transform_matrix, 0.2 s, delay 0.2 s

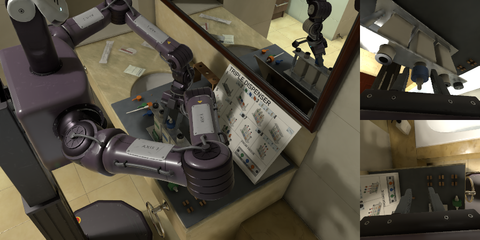R 440 -271 229, 24 -19 -95, -97 -2 -24, 35. L 417 3 178, -39 -23 -89, 50 -87 0, 46. Base. Camera 31 -716 1080, 35 58 -73, 87 -50 1
right matrix: -0.024 -0.971 0.238 0.440 -0.981 -0.023 -0.194 -0.271 0.194 -0.239 -0.952 0.229; gripper: 0.035
left matrix: 0.773 0.501 -0.389 0.417 0.446 -0.866 -0.228 0.003 -0.451 0.003 -0.892 0.178; gripper: 0.046
base: 0.000 0.000 0.000

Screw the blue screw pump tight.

right matrix: -0.025 -0.971 0.239 0.440 -0.981 -0.023 -0.194 -0.271 0.194 -0.239 -0.951 0.229
left matrix: 0.863 0.500 -0.070 0.416 0.499 -0.866 -0.040 0.002 -0.081 0.000 -0.997 0.180
